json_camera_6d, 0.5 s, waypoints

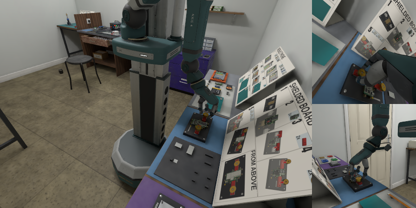R 233 45 701, -3 82 57, 77 39 -51, 16, tips 15 26 125, 15 69 126, 7 45 69. Base. Camera 483, 4 -81 -58
{"arm": {"position": [0.233, 0.045, 0.701], "rotation": [0.641, -0.423, 0.641, 0.767, 0.389, -0.511], "gripper": 0.016, "thumb": [0.015, 0.026, 0.125], "index": [0.015, 0.069, 0.126], "middle": [0.007, 0.045, 0.069]}, "base": [0.000, 0.000, 0.000]}

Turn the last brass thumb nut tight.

{"arm": {"position": [0.233, 0.045, 0.701], "rotation": [0.640, -0.425, 0.640, 0.767, 0.388, -0.510], "gripper": 0.000, "thumb": [0.003, 0.040, 0.124], "index": [0.028, 0.056, 0.124], "middle": [0.007, 0.045, 0.069]}, "base": [0.000, 0.000, 0.000]}
